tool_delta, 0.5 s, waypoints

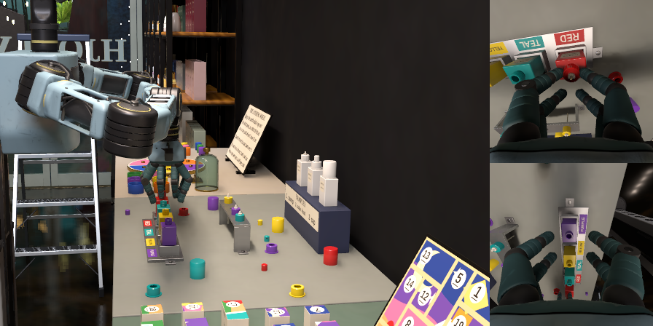R -178 373 1512, 0 100 0, -98 0 -20, 48, tips 19 -32 131, 19 32 131, -19 32 131, -19 -32 131. L -202 425 1772, 1 100 -2, -4 2 100, 20, tips 19 18 132, 19 -18 132, -19 -15 131, -19 15 131. Base. Camera 523, 0 19 98, 100 -2 0

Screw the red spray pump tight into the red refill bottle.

R500500500500500502501t500499500i500500500m500500500r500500500 L503491501501500560483t500487495i500520492m500516493r500484493 B500500500
